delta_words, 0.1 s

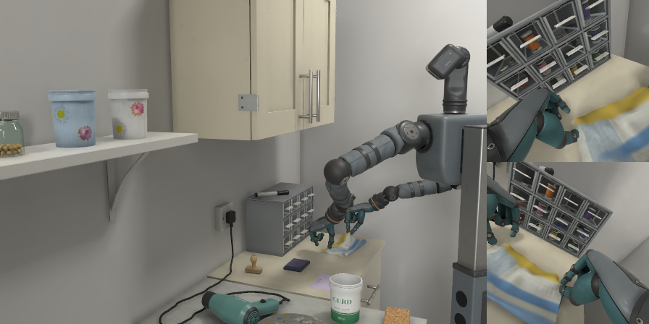R 420 576 1936, -32 94 -6, -85 -26 45, 0, tips 15 34 124, 19 47 124, 6 45 62, -10 43 56, -22 42 51. L 293 585 1792, 12 97 21, 82 2 -57, 22, tips 15 -21 125, 15 -73 126, 6 -44 74, -10 -40 66, -21 -39 59. Camera 621, 0 15 99, 100 1 0

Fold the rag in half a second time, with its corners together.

R open 1t500509497i500491496m500500500r501500500l500500500 L right 4 down 3 near 4 tipnear 1 cw 1 close 7t500494500i500506500m500500499r500500500l499500500
